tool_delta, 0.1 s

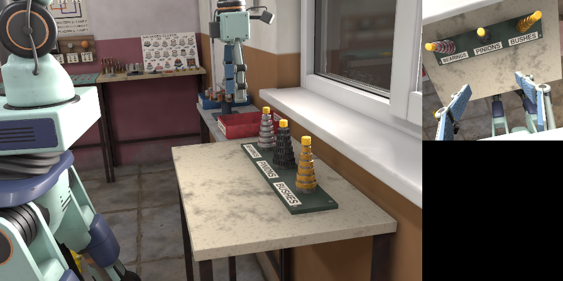R 46 185 957, 0 100 0, 16 0 -99, 100. Base. Camera 1206, -2 30 95, 100 6 0

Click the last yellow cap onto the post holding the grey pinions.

done
